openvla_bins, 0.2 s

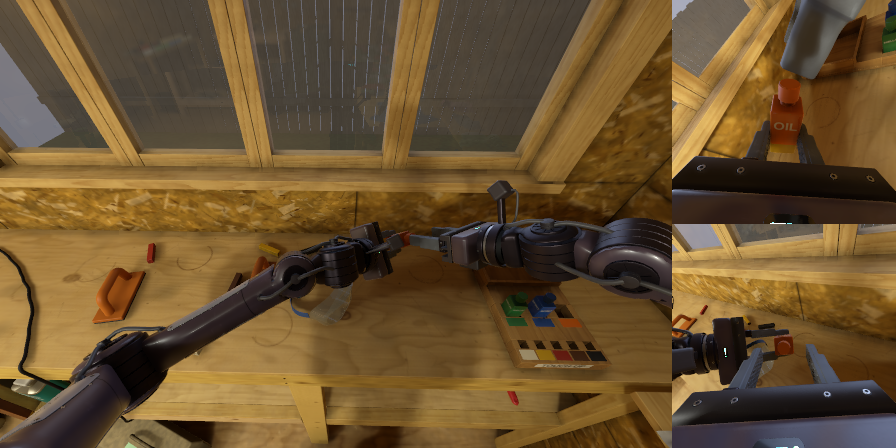R 185 25 536, -52 -6 85, 84 -22 50, 57. L 134 43 622, 63 -14 76, 29 95 -7, 32. Base. Head 0 43. Camera 1646, 0 -73 -68

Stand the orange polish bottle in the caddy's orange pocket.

124 130 136 128 128 128 132 128 128 128 128 128 128 63 128 128 128 128 128
